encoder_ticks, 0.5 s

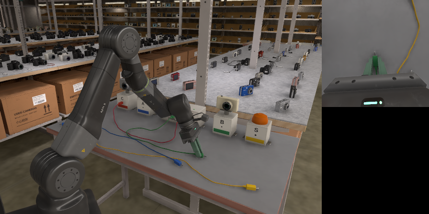R joints -20 43 92 -36 43 99, 607 48 17, 25 -34 -91, -79 -61 0, 13. Torso joints 403. Base. Camera 42 -687 570, 43 83 -35, 89 -46 0
1820,2535,3097,1638,2539,3172,13,403,0,0,2048

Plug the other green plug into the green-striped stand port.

1820,2495,3072,1675,2576,3087,0,403,0,0,2048
